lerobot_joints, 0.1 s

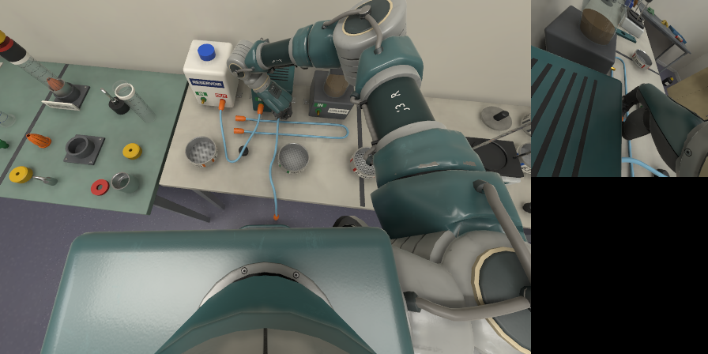R joints 85 4 -123 64 -86 96 -3, 535 -62 53, 5 -4 -100, -44 -90 1, 11, tips 12 33 124, 25 58 127, 5 60 127, -10 43 56, -22 42 51. Torso joints 746. Base. Camera 99 -5 639, 31 0 -95, -2 -100 0
{"j1.pos": 85.4, "j2.pos": 4.4, "j3.pos": -122.7, "j4.pos": 64.5, "j5.pos": -85.6, "j6.pos": 95.9, "j7.pos": -3.0, "grip.pos": 11, "thumb_x.pos": 11.6, "thumb_y.pos": 33.4, "thumb_z.pos": 123.6, "index_x.pos": 25.1, "index_y.pos": 57.7, "index_z.pos": 127.4, "middle_x.pos": 5.5, "middle_y.pos": 60.4, "middle_z.pos": 126.9, "ring_x.pos": -9.9, "ring_y.pos": 43.2, "ring_z.pos": 55.6, "little_x.pos": -21.9, "little_y.pos": 41.9, "little_z.pos": 50.8, "t1.pos": 746.4, "forward.pos": 0.0, "left.pos": 0.0, "turn_left.pos": 0.0}

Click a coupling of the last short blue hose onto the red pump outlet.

{"j1.pos": 85.2, "j2.pos": 3.0, "j3.pos": -122.5, "j4.pos": 60.7, "j5.pos": -86.4, "j6.pos": 95.4, "j7.pos": -5.0, "grip.pos": 0, "thumb_x.pos": 25.0, "thumb_y.pos": 88.5, "thumb_z.pos": 83.7, "index_x.pos": 15.3, "index_y.pos": 21.9, "index_z.pos": 106.7, "middle_x.pos": 3.8, "middle_y.pos": 26.3, "middle_z.pos": 105.0, "ring_x.pos": -10.0, "ring_y.pos": 43.3, "ring_z.pos": 55.3, "little_x.pos": -21.5, "little_y.pos": 41.9, "little_z.pos": 50.9, "t1.pos": 746.5, "forward.pos": 0.0, "left.pos": 0.0, "turn_left.pos": 0.0}
